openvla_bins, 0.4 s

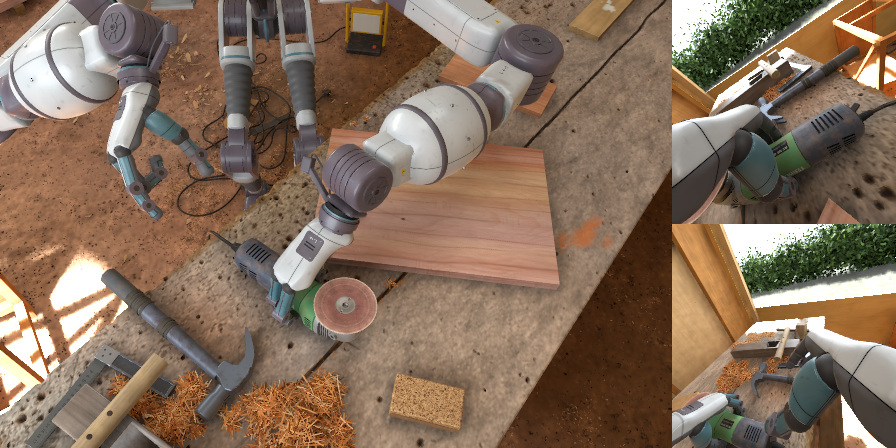R -250 -58 855, 56 76 33, -59 65 -48, 60, tips 22 3 153, 21 113 154, 8 54 93. L -61 121 950, -2 59 81, 62 -62 47, 53, tips 21 -24 153, 29 -97 155, 6 -97 154. Camera 865, 1 -59 -81

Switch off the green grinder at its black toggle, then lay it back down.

128 128 128 128 128 128 128 128 128 128 128 128 128 128 128 128 128 128 128 128 128 128 75 130 110 123 128 140 126 128 135 127
